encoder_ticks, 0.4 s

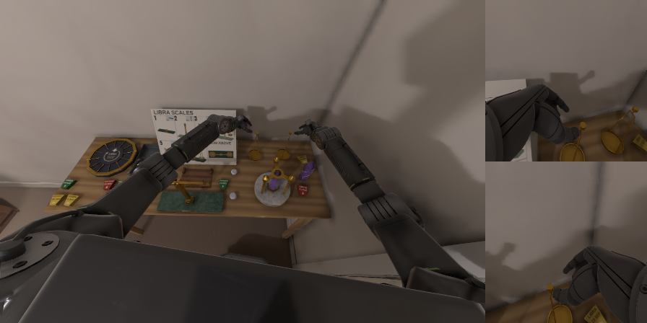R joints 42 24 -42 63 27 -34 77, 712 -172 226, 37 59 -72, 85 -53 0, 19, tips 13 17 104, 13 61 105, 6 37 62, -8 34 55, -18 33 50. L joints 48 18 -51 56 57 -29 45, 695 57 226, 12 -70 -71, -99 -17 0, 19, tips 12 -17 104, 13 -61 105, 5 -37 62, -8 -33 56, -18 -33 50. Torso joints 918. Base. Head 8 56. Camera 126 10 776, 56 8 -83, 15 -99 0
2527,2326,1569,2769,2361,1664,2923,19,13,17,104,13,61,105,6,37,62,-8,34,55,-18,33,50,2598,2248,1469,2682,2697,1714,2555,19,12,-17,104,13,-61,105,5,-37,62,-8,-33,56,-18,-33,50,918,0,0,2048,2143,2681

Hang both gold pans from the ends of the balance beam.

2550,2256,1558,2645,2344,1729,2907,13,13,21,104,13,58,105,6,37,62,-9,34,55,-18,33,50,2610,2171,1461,2555,2744,1769,2473,12,12,-21,104,13,-58,105,5,-36,62,-8,-34,56,-19,-33,50,918,0,0,2048,2141,2680
